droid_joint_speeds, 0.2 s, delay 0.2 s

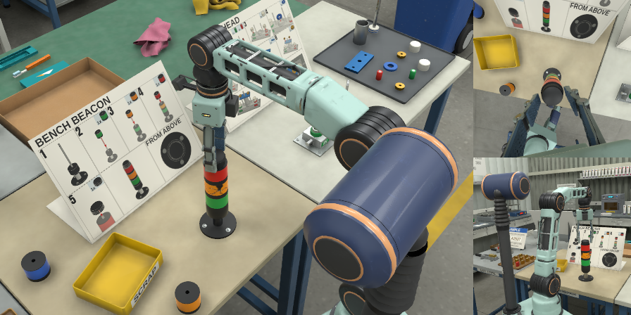R joints -11 8 7 83 -1 88 153, 446 128 258, 0 0 -100, 70 -71 0, 60. Torso joints 235. Base. Camera -315 522 1100, 61 -36 -71, -51 -86 0

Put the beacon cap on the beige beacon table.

[-0.01, 0.00, -0.02, 0.01, 0.00, -0.01, 0.24, 0.56, 0.000, 0.000, 0.000, 0.00]
